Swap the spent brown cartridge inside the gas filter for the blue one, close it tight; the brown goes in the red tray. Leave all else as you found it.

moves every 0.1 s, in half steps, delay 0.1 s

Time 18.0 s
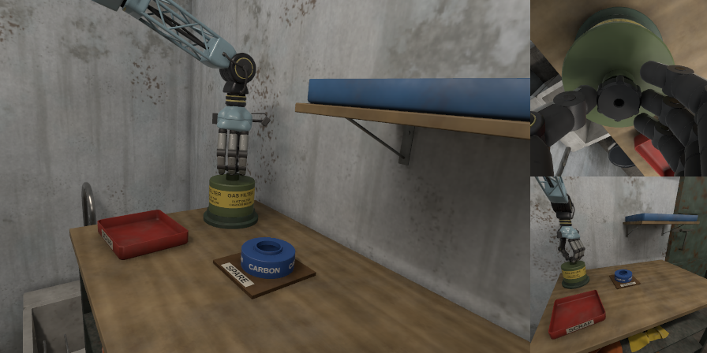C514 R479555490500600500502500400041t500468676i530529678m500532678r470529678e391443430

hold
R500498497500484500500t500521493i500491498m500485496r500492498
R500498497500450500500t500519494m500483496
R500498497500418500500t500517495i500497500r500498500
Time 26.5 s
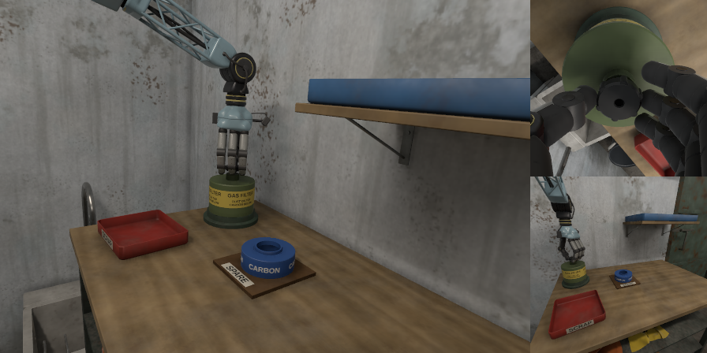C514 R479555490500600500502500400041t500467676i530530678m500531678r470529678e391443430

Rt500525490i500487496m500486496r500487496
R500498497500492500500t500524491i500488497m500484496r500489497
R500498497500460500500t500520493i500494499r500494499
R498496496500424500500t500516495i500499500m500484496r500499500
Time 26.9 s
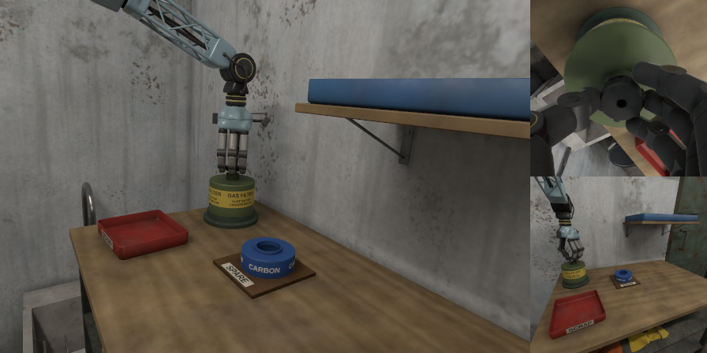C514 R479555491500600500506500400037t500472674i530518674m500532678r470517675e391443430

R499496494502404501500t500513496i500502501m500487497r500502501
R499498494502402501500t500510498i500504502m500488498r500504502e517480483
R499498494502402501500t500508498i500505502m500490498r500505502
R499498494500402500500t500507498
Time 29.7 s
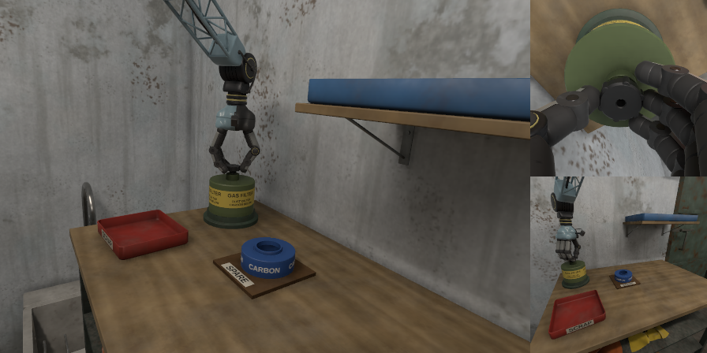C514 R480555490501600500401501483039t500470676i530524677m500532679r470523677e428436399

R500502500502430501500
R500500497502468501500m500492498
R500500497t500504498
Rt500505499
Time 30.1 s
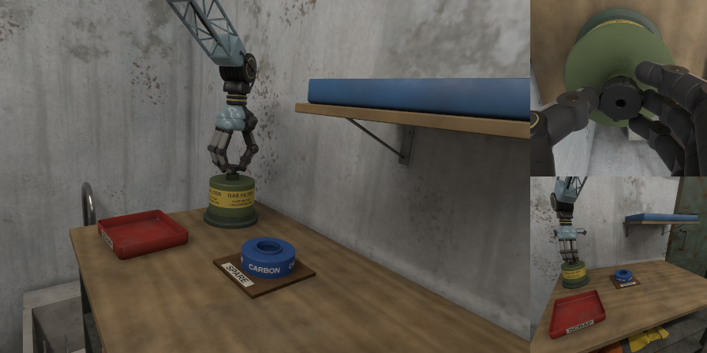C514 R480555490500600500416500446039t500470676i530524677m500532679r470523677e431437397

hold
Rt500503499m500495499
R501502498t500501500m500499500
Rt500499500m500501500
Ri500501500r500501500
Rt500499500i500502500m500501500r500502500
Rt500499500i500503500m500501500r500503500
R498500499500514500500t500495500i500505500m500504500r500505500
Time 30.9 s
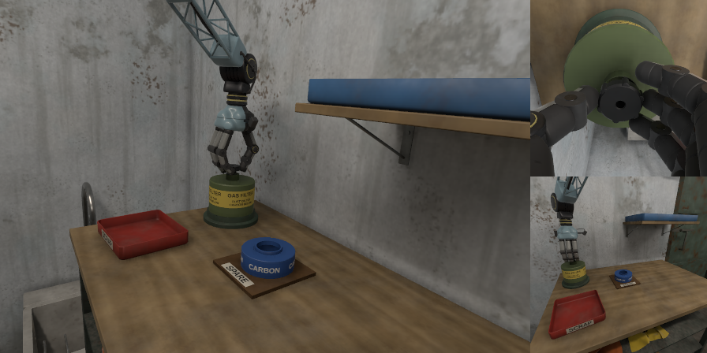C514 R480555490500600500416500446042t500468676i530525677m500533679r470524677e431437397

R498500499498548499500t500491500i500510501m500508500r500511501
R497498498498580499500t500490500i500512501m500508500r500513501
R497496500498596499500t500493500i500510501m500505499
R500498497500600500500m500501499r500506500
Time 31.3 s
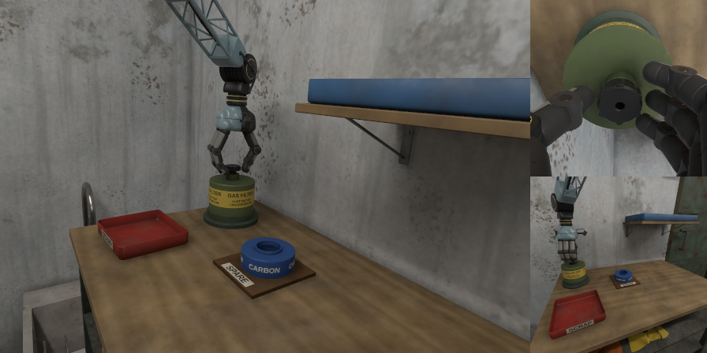C514 R480555490500600500404500472055t500462676i530533678m500539679r470533678e429436399

R500500497500600500500t500499500m500499499r500503500
R500500497498602499500
R498498499498602499500i500501500m500499500
R500498500500602497500
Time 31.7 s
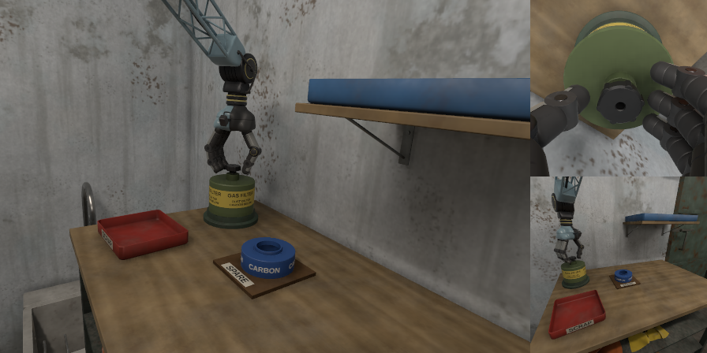C514 R479555489500600500413500549059t500458676i530539678m500540678r470539678e422434404

R501500498501600498500
R498498499500600500500
R498500499500602500500
R497500500498602499500
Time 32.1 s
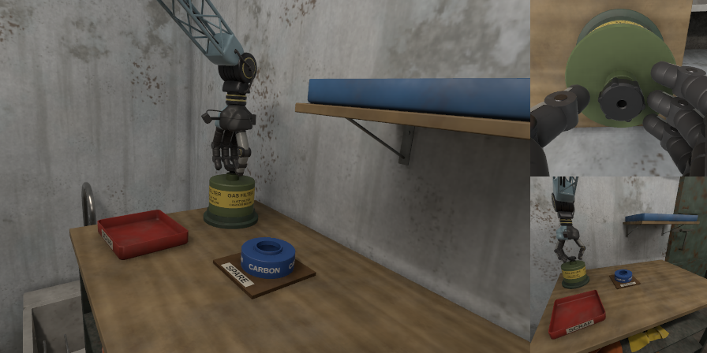C514 R479555489500600500457500590058t500458676i530539678m500540678r470539678e418433407

R498500499498600499500e465502529
R498500499498600499500
R500500500500600500500
R499500502500602500500
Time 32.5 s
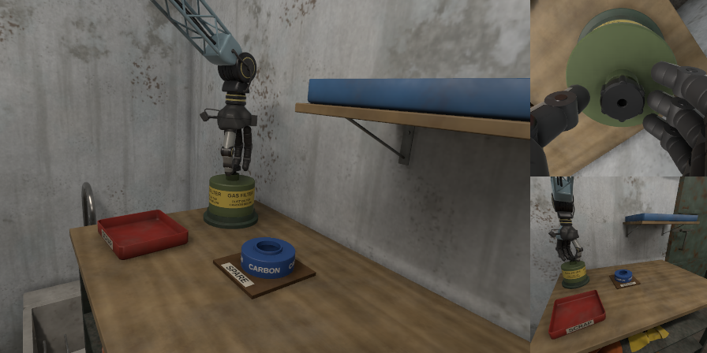C514 R479555489500600500534500594058t500459676i530539678m500540678r470539678e410433413

R500500500500602500500
R497500500498602499500
R499498502498600499500
R499498502498600499500
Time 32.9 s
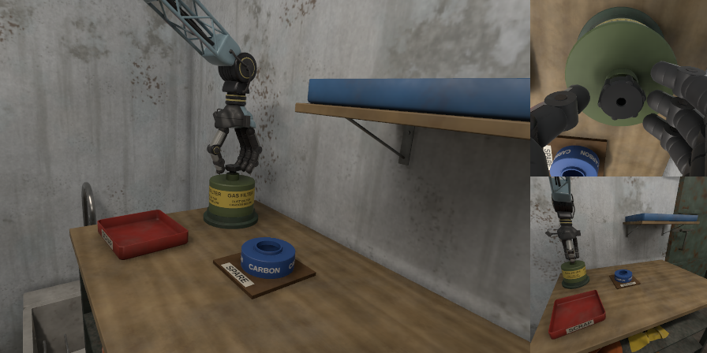C514 R479555489500600500587500549058t500459676i530539678m500540678r470539678e404434418

R500500500501600498500
R500500500501598498500
R500500500500598500500
R500500503498596499500e470518528
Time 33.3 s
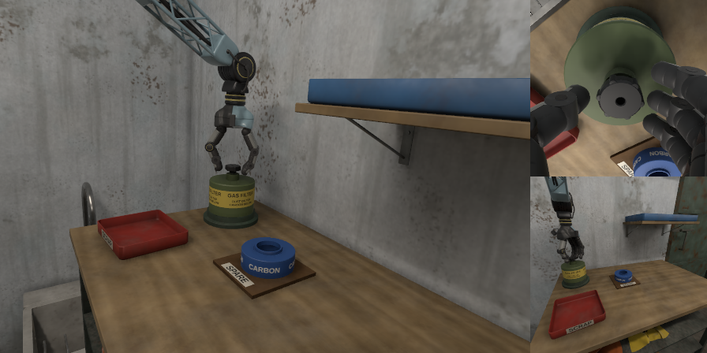C514 R479555489500600500599500483058t500459676i530539678m500540678r470539678e399436422

R502502501498596499500
R500498503498596499500
R500500500500598500500
R502500501500598500500
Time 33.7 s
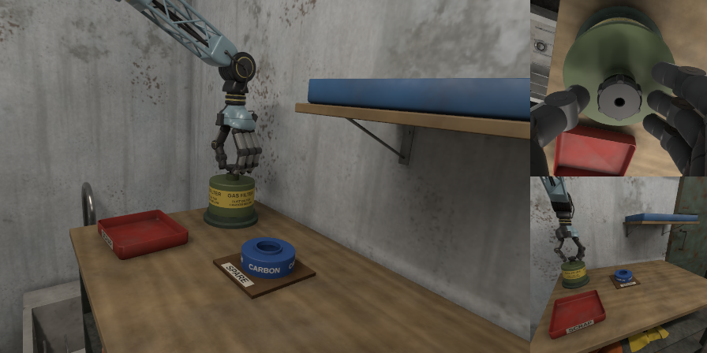C514 R479555490500600500566500425058t500459676i530539678m500540678r470539678e394439426

R500500500500596500500
R500498500498592499500
R501500498498564499500e480516515
hold
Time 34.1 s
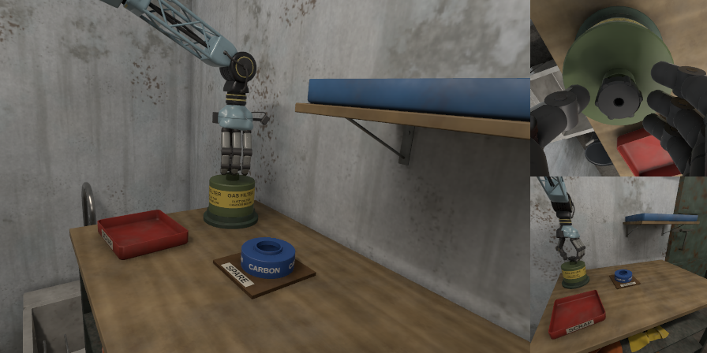C514 R479555490500600500507500400058t500459676i530539678m500540678r470539678e391442430

hold
hold
hold
Rt500503500i500497500m500497500r500497500
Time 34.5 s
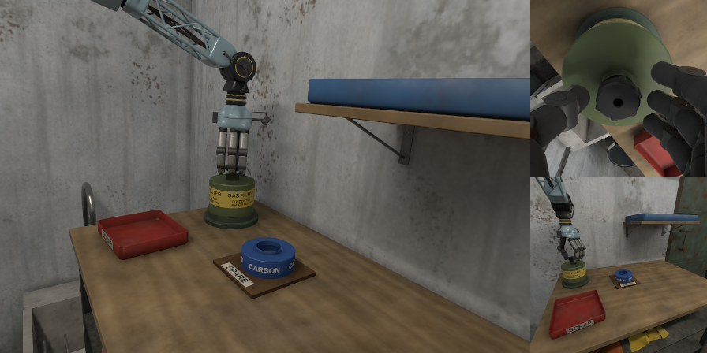C514 R479555490500600500502500400058t500459676i530539678m500540678r470539678e390443430

Rt500507500i500493500m500494500r500494500
Rt500510500i500490500m500491500r500490500
Rt500511500i500490500m500489500r500490500
Rt500507498i500497499m500497499r500497499
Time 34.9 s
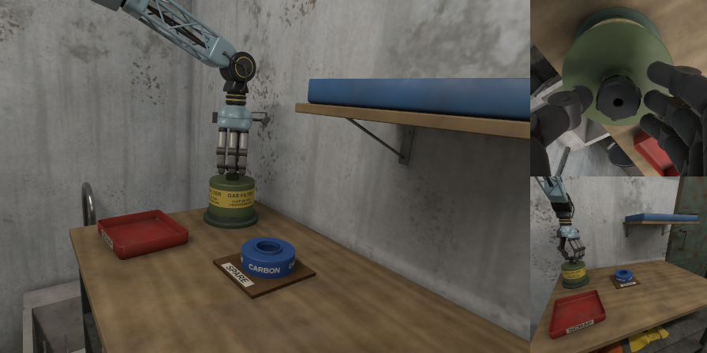C514 R479555490500600500502500400045t500465676i530532678m500533678r470532678e390443430

Rt500516495i500493498m500492498r500493498
Rt500522492i500490497m500489497r500491497
Rt500522492m500488497r500490497
R500498497500484500500t500520493m500487497r500493499
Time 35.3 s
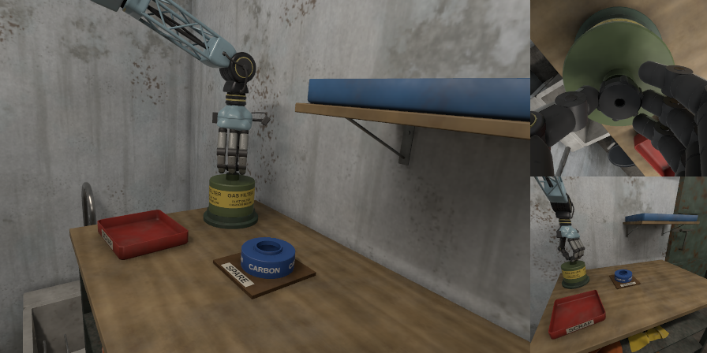C514 R479555490500600500502500400038t500471675i530523676m500532678r470524676e390443430

R500498497502448501500t500519494i500496500m500484497r500495500
R498498496502418501500t500516495i500498500m500485497r500499501
R499498494502404501500t500513496i500500501m500487498r500501501
R499498494500402500500t500510497i500503501m500489498r500503501
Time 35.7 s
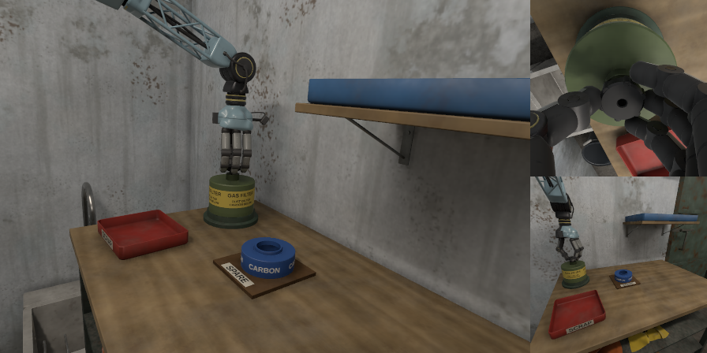C514 R479555491500600500539500408037t500472675i530518675m500533678r470518675e393440428

R499498494502402501500t500508498i500504501m500490498r500504501
R499498494502402501500t500506499i500504501m500491499r500504501
R499500494502400501500t500504499i500504501m500492499r500504501e522482479
R499500494502400501500
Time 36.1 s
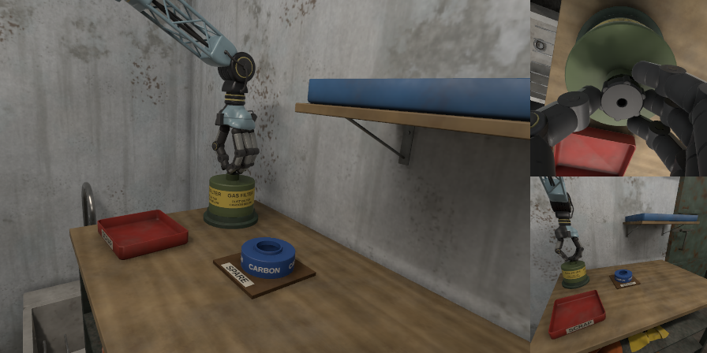C514 R479555490501600500588499452038t500471676i530522676m500533678r470522677e397437423

R499500494502402501500t500504499
R499500494500402503500i500502500m500491498r500502500
R499500494499398502500t500506498i500500501m500490498r500500501
R501500496499398502500i500499500r500499500
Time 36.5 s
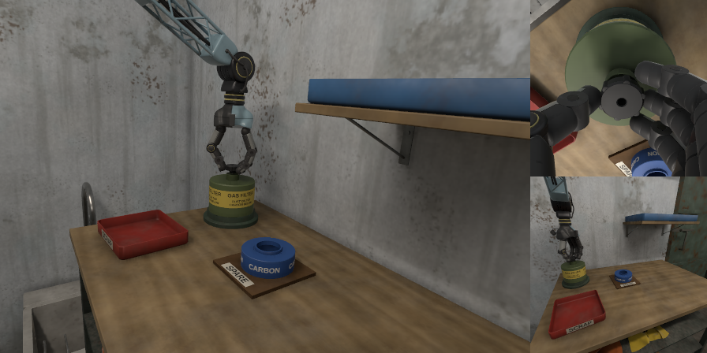C514 R479555490501600500598499518039t500471676i530525677m500533678r470525677e403434419

R501500496500398503500m500489498
R501500496500398503500m500491499
R501500496502396501500t500505499m500491498e528494478
R501500496500396500500
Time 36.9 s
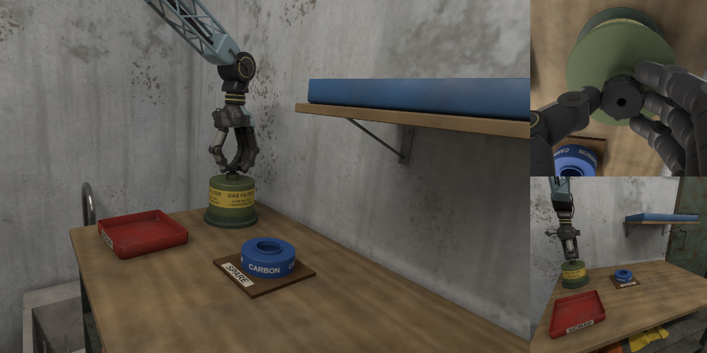C514 R479555489500600500570500572039t500471676i530524677m500533679r470524677e407433415

R501502496499398502500
R502502497499398502500t500504499i500501500r500501500
R502502497499398502500t500503499
R501500498499396502500m500491498
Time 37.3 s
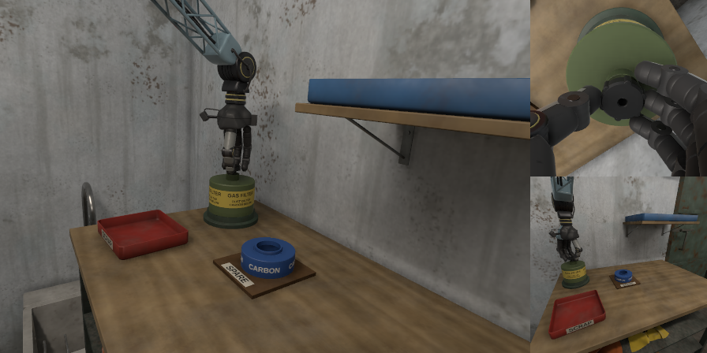C514 R479554489501600500497500600039t500472676i530524677m500533678r470524677e414432409

R501502498499398502500
R501500498499398502500t500504499m500489498
R500500497500398500500t500505499i500499500r500499500
R501502498500396500500m500488498
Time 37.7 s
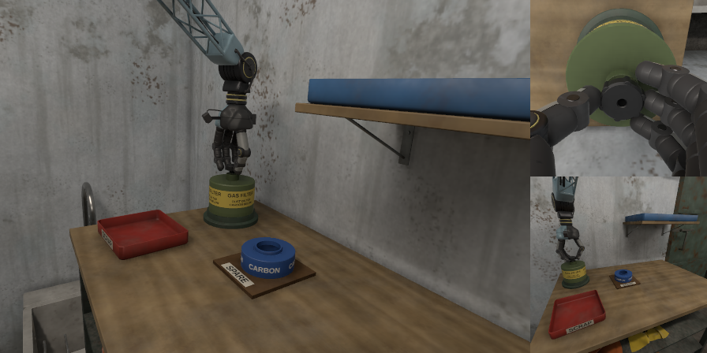C514 R480554489500600500433500575039t500471676i530524677m500533678r470524677e420433405

R501500498500398503500m500490498
R501502498499398502500m500491498
R500502497500398500500t500505499i500501500m500492498r500501500
R498500499500396500500t500504499
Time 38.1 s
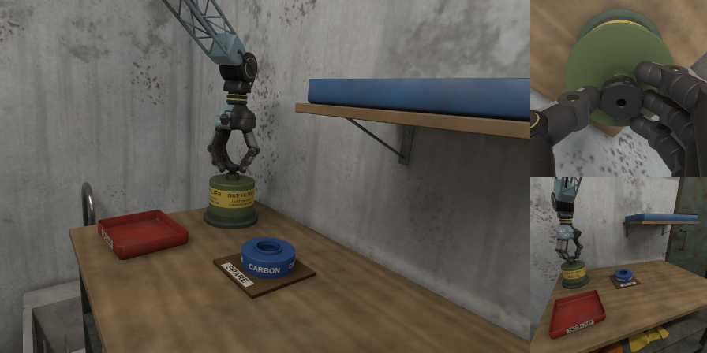C514 R480554490500600500403500523038t500471676i530524677m500532679r470524677e425435401

R498502499499398502500t500504499e524510483
R500502500499406502500
R500500497502440501500m500491498
Rt500506498
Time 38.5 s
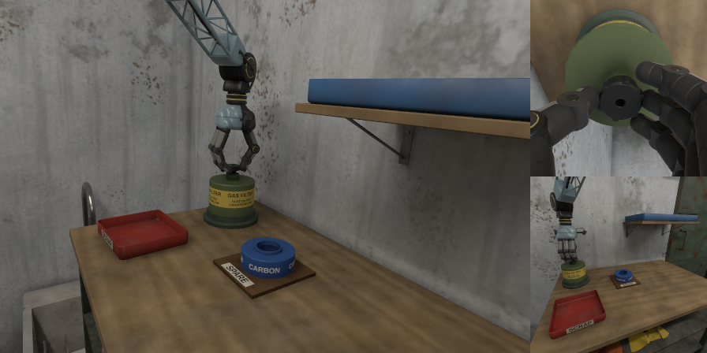C514 R480554490500600500410500456039t500470676i530524677m500532678r470525677e430436398

R500500497500496500500i500499500r500499500
R501502498t500507498
hold
Rt500503499m500496499
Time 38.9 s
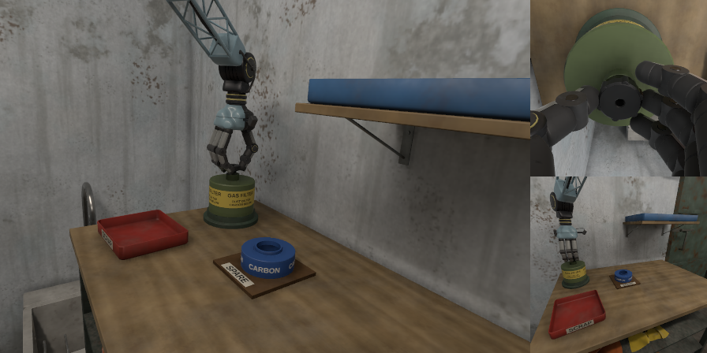C514 R480554490500600500416500446038t500470676i530524677m500531678r470524677e431437397

Rt500499500i500501500m500499500r500501500
Rm500501500
Rt500499500i500502500r500502500
R501502498t500499500i500502500m500501500r500502500
Rt500498500i500503500m500502500r500503500
R500500497500524500500t500494500i500507500m500505500r500507500
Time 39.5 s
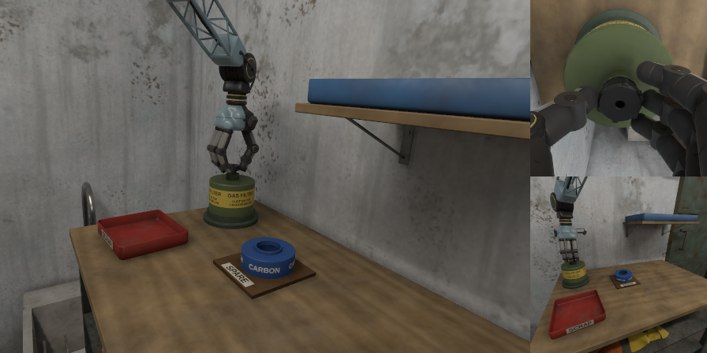C514 R480555490500600500416500446043t500468676i530526677m500533678r470526677e431437397

R500498497500560500500t500491500i500511501m500509500r500511501
R498498499500588500500t500491500i500511501r500511501
R497498500500598500500t500494500i500508501m500504500
R498500499498600499500t500497500m500500499r500505500
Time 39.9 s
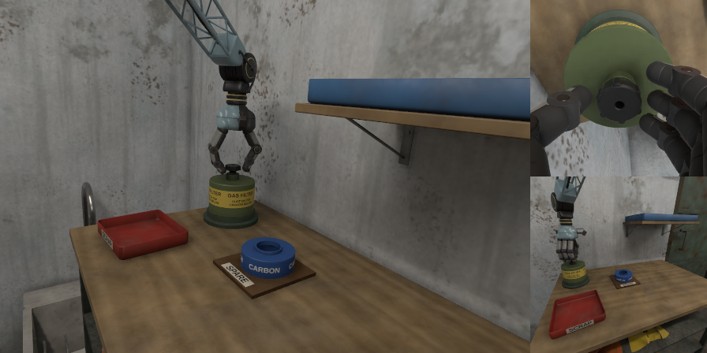C514 R480555490500600500401500486058t500460676i530536678m500541678r470536678e428435399

R500498497498602499500t500499500i500502500
R500498497498602499500m500499500
R498498499500602500500i500501500
R500500500500600500500
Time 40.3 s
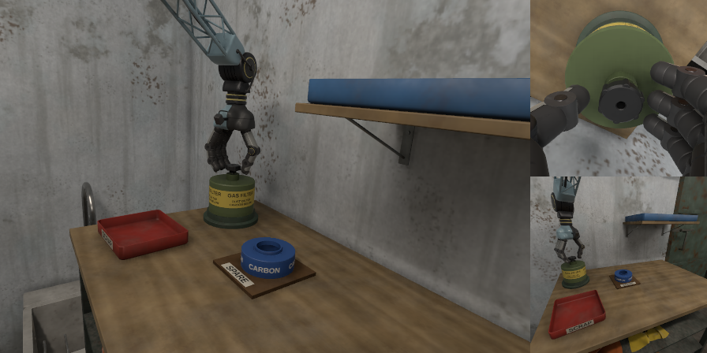C514 R479554489500600500416500554058t500458676i530539678m500540678r470540678e423433403

R500500500500600500500
R498500499498600499500
R498500499498602499500e463498528
R498500499498602499500
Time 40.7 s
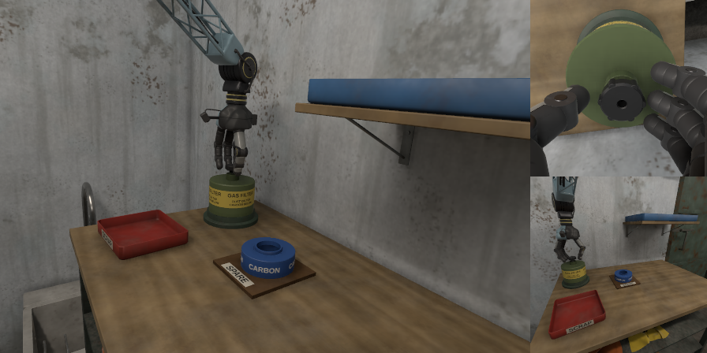C514 R479554489500600500470500595058t500458676i530539678m500540678r470540678e418433407

R497500500500602500500
R498498499498600499500
R500498500498600499500
R499500502500600497500
